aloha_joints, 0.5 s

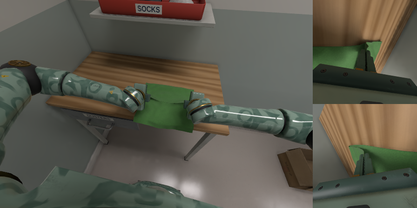R joints 75 29 -96 112 47 -97 32, 537 -84 830, 71 1 -71, -71 0 -71, 2. L joints 85 39 -107 117 45 -86 33, 537 150 830, 70 0 -71, 71 0 70, 2. Torso joints 276. Base. Head 11 54. Camera 163 15 1300, 57 12 -81, 20 -98 0
[1.477, 0.682, -1.866, 2.035, 0.779, -1.506, 0.577, 0.02, 1.317, 0.503, -1.679, 1.947, 0.817, -1.692, 0.566, 0.02, 0.276, 0.000, 0.000, 0.000, 0.199, 0.949]

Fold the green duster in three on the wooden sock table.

[1.460, 0.668, -1.868, 2.039, 0.774, -1.531, 0.598, 0.11, 1.303, 0.521, -1.688, 1.964, 0.793, -1.689, 0.574, 0.11, 0.276, 0.000, 0.000, 0.000, 0.199, 0.948]
